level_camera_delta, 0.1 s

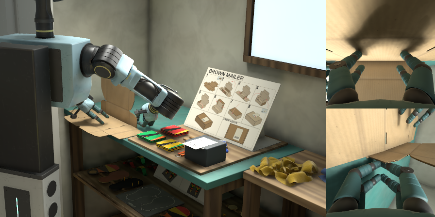R -90 675 2078, -43 64 63, -36 -77 53, 0, tips 18 -5 128, 19 5 129, -19 5 129, -19 -5 129. L -298 681 2151, 59 70 40, -56 0 83, 82, tips 19 50 131, 19 -48 132, -19 -47 132, -19 47 132. Base. Camera 1561, 0 28 96, 100 -2 0

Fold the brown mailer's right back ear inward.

R500500499t500497501i500502500m500502500r500498500 L499503500500500500490t500496500i500505500m500504500r500496500 B500500500
